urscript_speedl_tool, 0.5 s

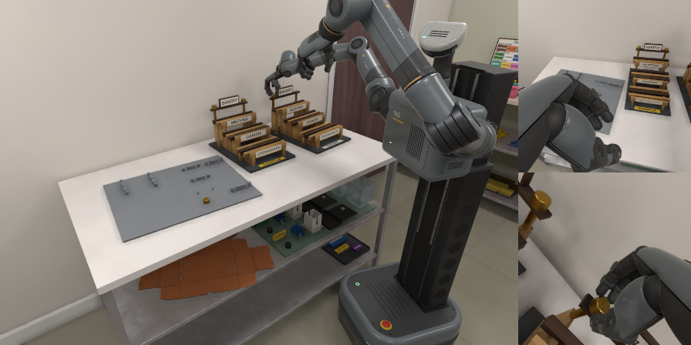R 63 508 1807, 9 99 14, -74 -3 68, 23, tips 16 28 123, 25 68 125, 6 68 124, -13 40 61. L 163 206 981, 30 85 44, 90 -10 -42, 29, tips 17 -24 123, 26 -70 125, 6 -70 124, -15 -70 121. Base. Camera 728, -1 48 88, 100 3 0

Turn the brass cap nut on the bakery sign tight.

speedl(in_tool([-0.006, -0.003, 0.000, -0.21, 0.04, -1.34]), a=5) # right
rq_move(186) # right
set_thumb([0.000, -0.002, 0.001]) # right
set_index([0.000, -0.003, 0.000]) # right
set_middle([0.000, -0.005, 0.002]) # right
set_ring([0.000, 0.000, 0.009]) # right
speedl(in_tool([0.000, 0.000, 0.000, 0.00, 0.00, 0.00]), a=5) # left
rq_move(178) # left
set_thumb([0.000, 0.000, 0.000]) # left
set_index([0.000, 0.000, 0.000]) # left
set_middle([0.000, 0.000, 0.000]) # left
set_ring([0.000, 0.000, 0.000]) # left
set_base([0.000, 0.000, 0.000])
